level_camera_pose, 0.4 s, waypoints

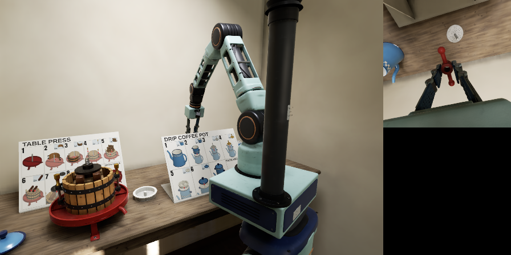R -4 263 1148, -12 95 29, -89 3 -46, 31. Base. Camera 481, 0 19 98, 100 1 0
R499566537488595529411503454031 B500500500

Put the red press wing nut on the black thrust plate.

R467561518482595524423501436000
